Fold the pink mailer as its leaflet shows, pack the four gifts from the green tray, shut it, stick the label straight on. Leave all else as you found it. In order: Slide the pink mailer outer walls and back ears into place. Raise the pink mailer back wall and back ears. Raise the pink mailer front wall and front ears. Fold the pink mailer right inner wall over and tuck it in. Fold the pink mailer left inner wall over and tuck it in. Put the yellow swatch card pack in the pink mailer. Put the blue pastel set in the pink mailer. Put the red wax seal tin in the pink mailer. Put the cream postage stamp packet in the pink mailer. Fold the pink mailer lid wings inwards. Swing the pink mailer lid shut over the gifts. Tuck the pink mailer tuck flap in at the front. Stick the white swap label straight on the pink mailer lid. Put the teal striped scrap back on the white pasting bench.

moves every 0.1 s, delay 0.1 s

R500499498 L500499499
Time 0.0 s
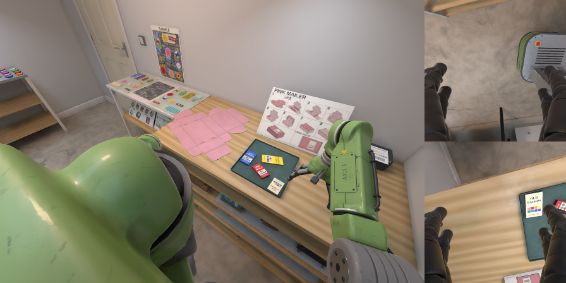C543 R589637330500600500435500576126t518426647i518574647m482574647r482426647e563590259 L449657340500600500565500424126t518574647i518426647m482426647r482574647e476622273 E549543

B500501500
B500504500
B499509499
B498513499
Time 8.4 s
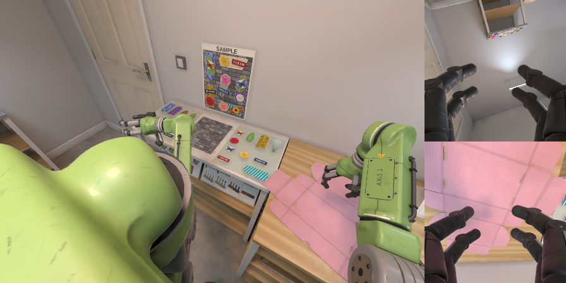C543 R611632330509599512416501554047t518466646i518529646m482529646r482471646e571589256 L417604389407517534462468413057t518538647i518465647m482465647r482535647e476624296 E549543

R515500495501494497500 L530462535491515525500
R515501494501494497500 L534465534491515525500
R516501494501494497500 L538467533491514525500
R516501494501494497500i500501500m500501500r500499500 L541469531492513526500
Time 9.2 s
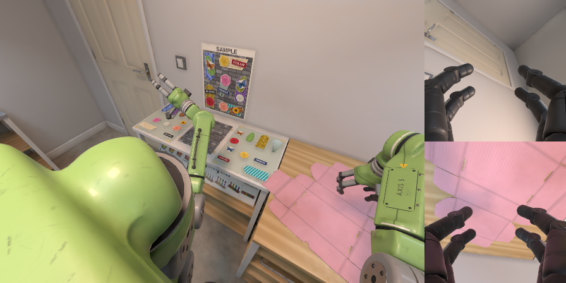C543 R625634327514598516408507538060t518462646i518538647m482538647r482462647e576592253 L451576419434469568476423441060t518538646i518462647m482462647r482538647e481623304 E549543

R515503493501494497500 L556483522494512525500
R516503493501494497500 L558484521494512525500
R516503493501494497500 L560488518494511525500
R516503493501494497500 L562491516495511526500
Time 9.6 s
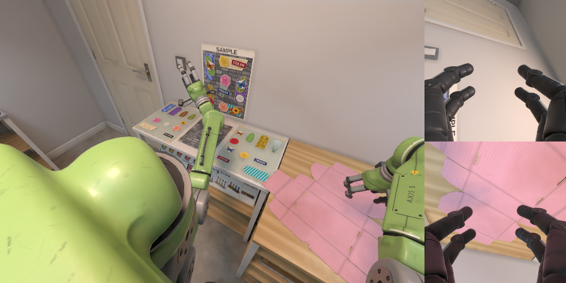C543 R631636325516597518405510531060t518462646i518538647m482538647r482462647e578593251 L472569428456457579495414450060t518538646i518462647m482462647r482538647e484622307 E549543

R514503492500494497500e505499496 L562494513495511525500e504501504
R515503492500494496500 L563497511495511525500
R515502492501494496500 L563499508496511525500
R514503492501494497500 L563502506497511525500
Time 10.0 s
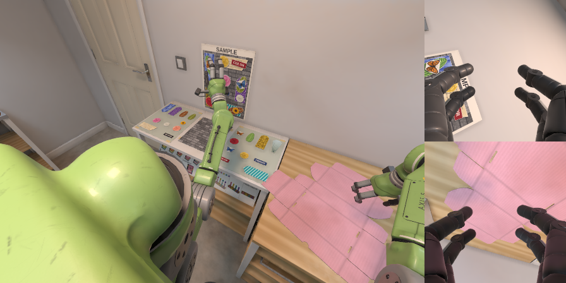C543 R639638322519596521403515521060t518462646i518538647m482538647r482462647e580594249 L503567435488452587524414455060t518538646i518462647m482462647r482538647e487621310 E549543

R515503492500494497500 L563506503497511525500
R515504492500495496500 L563508501498511525500
R514503492500495496500 L562511498498510525500
R514503491500495497500 L561513495498510526500
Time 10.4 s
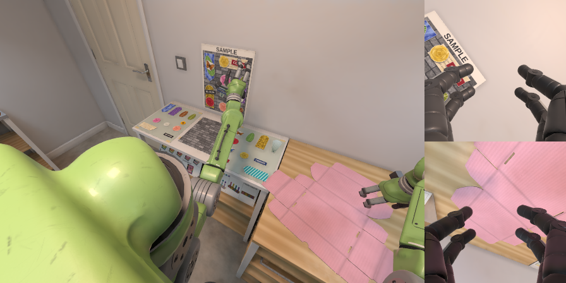C543 R645640319522595523403520513060t518462646i518538647m482538647r482462647e582596247 L531570437518456588547425453060t518538646i518462647m482462647r482538647e491618312 E549543

R514502491500495497500 L560516493499511526500
R513503491500494496500 L558518491499511525500
R513504491500494496500 L556521489499511525500
R513503491500495497500 L554523486500511525500e511493505
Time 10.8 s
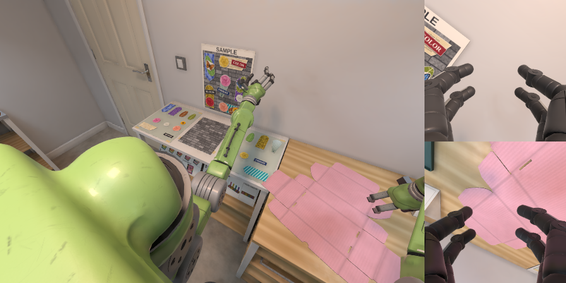C543 R651641316525594524403525504060t518462646i518538647m482538647r482462647e584597245 L557578435545469584564445446060t518538646i518462647m482462647r482538647e495613313 E549543

R512502491500496497500 L552525484500511525500e511497505
R512502492500496497500 L550528483500512526500e512494506
R512502492500495496500 L547529480501512526500e512492505
R512503491500495496500 L544531478502512526500
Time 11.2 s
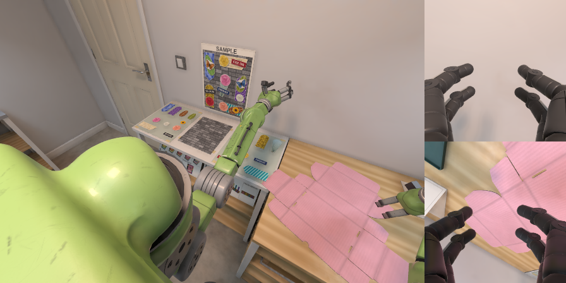C543 R657642313527593526404529497060t518462646i518538647m482538647r482462647e586598243 L580589428565489575570471435060t518538646i518462647m482462647r482538647e500610315 E549543

R512503491500496497500 L540532476502512526500
R511503491500496497500 L537533475502513526500
R510502492500496497500 L534534474502513527500
R510502492500496497500 L530534473502513527500
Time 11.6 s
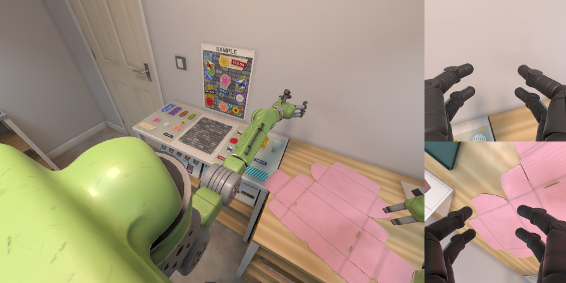C543 R662644310530591527406534491060t518462646i518538647m482538647r482462647e587600241 L597605418577515562563500422060t518538646i518462647m482462647r482538647e505607316 E549543

R510501492500496497500 L525534471502514527500
R509502492499496497500 L521535470503514527500
R509502492499496497500 L516535470504515528500
R509502492500497497500 L512535469504516529500e517492501
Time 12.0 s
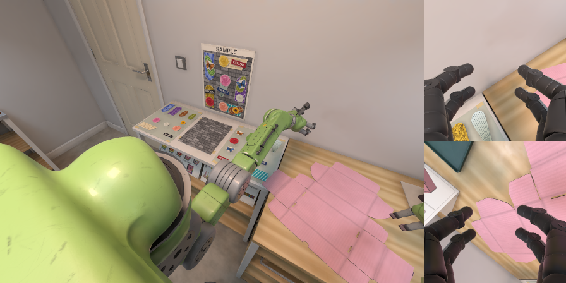C543 R667645307532590528408537485060t518462646i518538647m482538647r482462647e588601239 L608621406576543548541526413060t518538646i518462647m482462647r482538647e511603316 E549543

R508502492500497497500e503499497 L507533469504516530500e518495502
R507501493500497497500 L503531469504516530500e519494501
R504499495500498498500 L498526470504516529500e518493500
R501500497 L493525471503516529500e517492499
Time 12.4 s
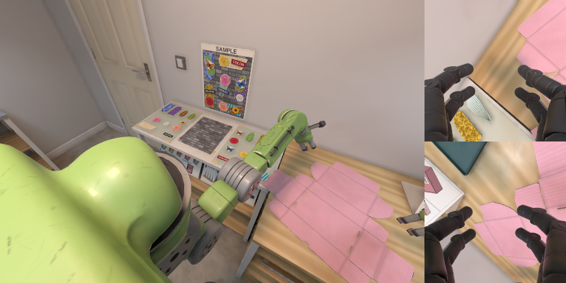C543 R670645304534589530411541480060t518462646i518538647m482538647r482462647e589600237 L610636393561571536503543410060t518538646i518462647m482462647r482538647e517600315 E549543

L489520475503516529500e517489499
L487514479504514526500
L491508486502509516500
hold
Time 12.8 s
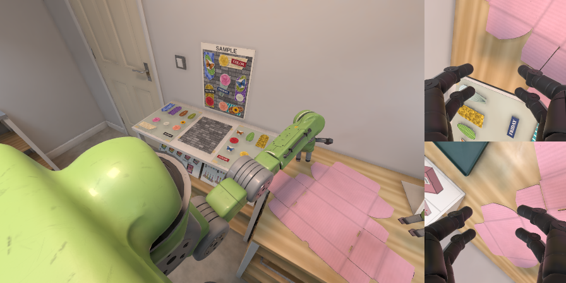C543 R671645304535589530411541480060t518462646i518538647m482538647r482462647e589600237 L606644383538587530470543415060t518538646i518462647m482462647r482538647e523597314 E549543

hold
hold
hold
hold
R498499499
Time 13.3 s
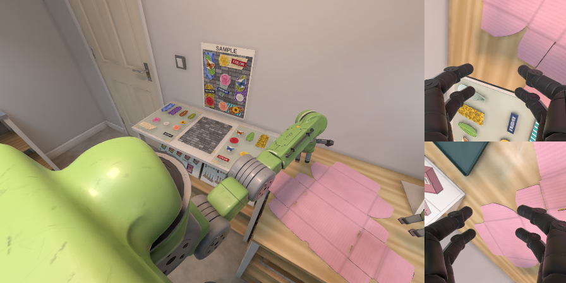C543 R671645304535589530411541480060t518462646i518538647m482538647r482462647e589600237 L605644382535589529465541416060t518538646i518462647m482462647r482538647e524596314 E549543

L498499498
Le503507502
hold
L499499499
R499499499
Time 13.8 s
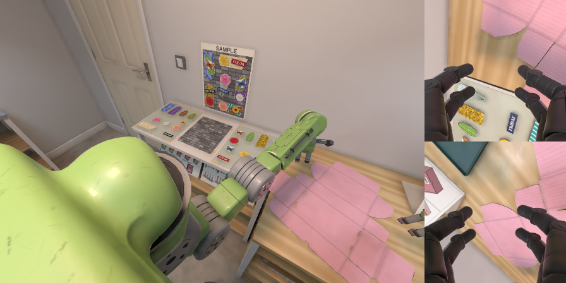C543 R670645304535589530411541480060t518462646i518538647m482538647r482462647e589600237 L605644382535589529465541416060t518538646i518462647m482462647r482538647e524597314 E549543

E493501
E472503
E442506
E408509
E380512
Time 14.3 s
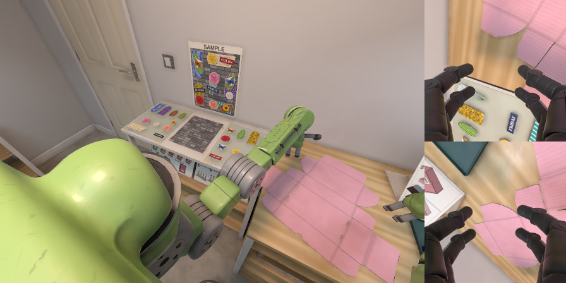C544 R662644321531589533413541472060t518462646i518538647m482538647r482462647e588600246 L589644392532589533474541413060t518538646i518462647m482462647r482538647e516597316 E544543

E360515
L499499499 E352516
E356515
E371513
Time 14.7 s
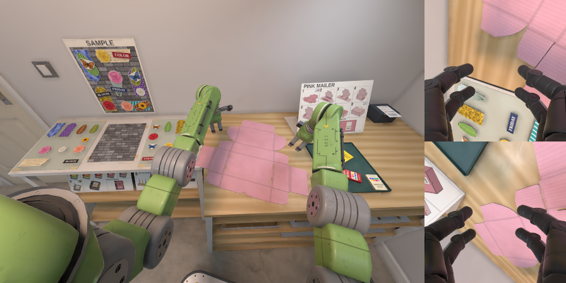C547 R588643393509589544441541430060t518462646i518538647m482538647r482462647e564599291 L489643415510589544524541412060t518538646i518462647m482462647r482538647e466596312 E512547

E398510
E433507
hold
hold
